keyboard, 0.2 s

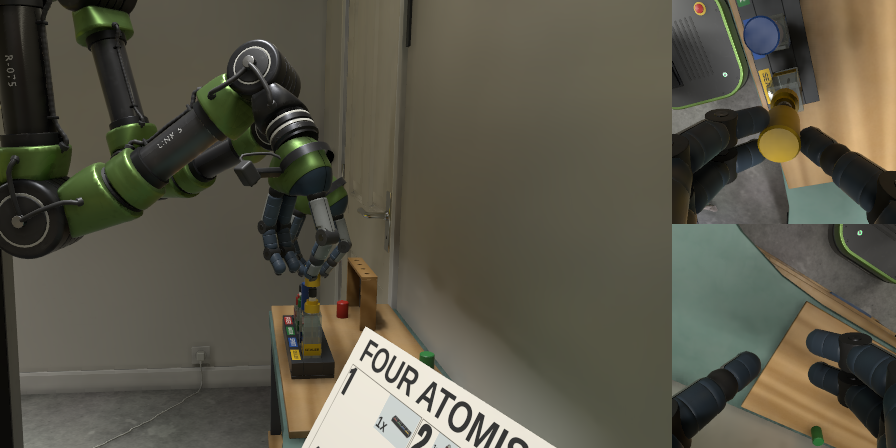R -41 175 750, 0 100 0, -69 0 73, 28, tips 0 -23 145, 12 22 146, -12 22 147. L -29 237 996, -5 100 2, 98 5 -20, 17, tips 0 17 145, 12 -17 146, -12 -17 146. Base. Camera 1251, 0 16 99, 100 -3 0

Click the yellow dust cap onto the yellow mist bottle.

R> x1 L> f6 x15
